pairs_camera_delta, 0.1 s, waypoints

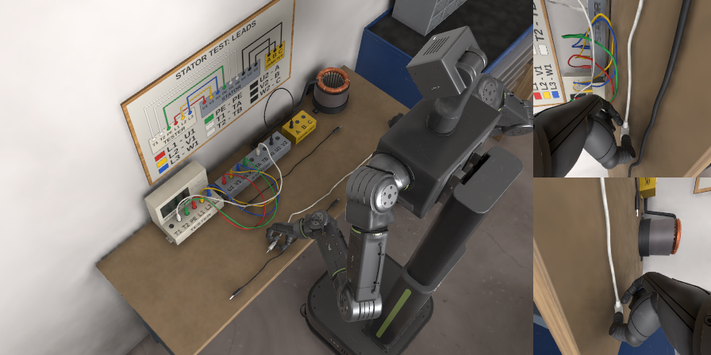R 491 -185 1916, 41 -8 91, -80 -51 31, 8, tips 15 25 91, 15 54 91, 5 37 62, -8 34 55, -18 32 50. L 19 215 1664, -50 79 36, 69 61 -38, 9, tips 15 -24 91, 15 -55 92, 5 -37 62, -8 -33 56, -18 -33 50. Base. Camera 2383, 1 -53 -85

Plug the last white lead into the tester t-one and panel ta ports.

R: position x=+0 y=+3 z=+5 rotation rx=-0.1 ry=-0.1 rz=+0.0 thumb thumb_x=+1 thumb_y=-1 thumb_z=+0 index index_x=+0 index_y=-1 index_z=+1 middle middle_x=+0 middle_y=+0 middle_z=-1 ring ring_x=+0 ring_y=+0 ring_z=+0 little little_x=+0 little_y=+1 little_z=-1 | L: position x=+0 y=+2 z=+5 rotation rx=+0.4 ry=+0.3 rz=+0.1 grip=-1 thumb thumb_x=+1 thumb_y=+0 thumb_z=+0 middle middle_x=+0 middle_y=+0 middle_z=-1 ring ring_x=+0 ring_y=+0 ring_z=-1 little little_x=+0 little_y=+0 little_z=-1 | base forward=+0 left=-1 turn_left=+0.0
